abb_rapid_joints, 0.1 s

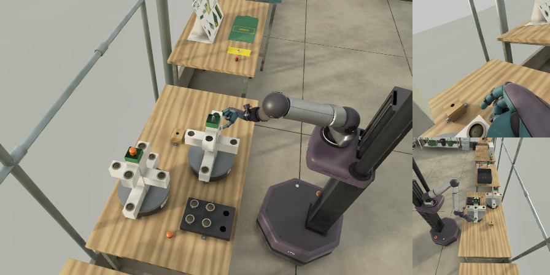R joints -32 69 -42 116 -10 -60 110, 604 6 198, 56 56 -61, 71 -70 0, 37, tips 15 11 124, 15 82 125, 7 44 74, -10 40 66, -21 39 60. Torso joints 708. Base. Camera 270 1004 1359, 24 -58 -78, -91 -41 2
MoveAbsJ [-31.6,69.5,-41.7,115.7,-10.0,-59.5,109.8], vmax, fine, tool0;
g_MoveTo 36.7;
Set_thumb [14.9,11.1,124.2];
Set_index [15.2,81.7,125.0];
Set_middle [6.6,43.8,73.8];
Set_ring [-10.2,40.2,66.2];
Set_little [-21.4,38.8,59.6];
Set_torso [707.7];
Set_base [0.0,0.0,0.0];

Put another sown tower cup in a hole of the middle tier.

MoveAbsJ [-36.9,59.4,-45.8,126.3,-14.6,-59.7,109.5], vmax, fine, tool0;
g_MoveTo 37.1;
Set_thumb [14.9,10.7,124.1];
Set_index [15.2,81.9,125.0];
Set_middle [6.6,43.9,73.1];
Set_ring [-10.2,40.3,66.3];
Set_little [-21.2,38.8,59.2];
Set_base [0.3,-0.2,0.0];
